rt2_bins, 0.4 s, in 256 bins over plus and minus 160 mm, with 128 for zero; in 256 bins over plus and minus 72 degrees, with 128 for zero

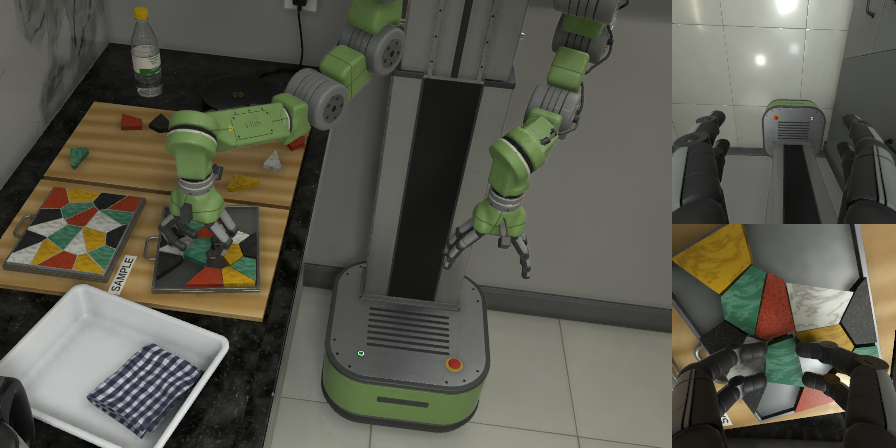R 446 -460 34, 0 0 -100, 20 98 0, 27, tips 19 -24 130, 18 19 130, -18 27 130, -18 -27 130. L 381 77 26, 0 0 -100, 0 -100 0, 126, tips 18 74 147, 18 -74 147, -18 -74 147, -18 74 147. Base. Camera 1406 -172 978, -75 -3 -66, -10 99 7

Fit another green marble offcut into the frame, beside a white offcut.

0 128 128 125 128 128 128 201 128 125 129 128 133 130 128 132 129 128 123 129 128 128 128 128 128 128 0 128 128 128 128 128 128 128 128 128 128 128 128 128 128 128
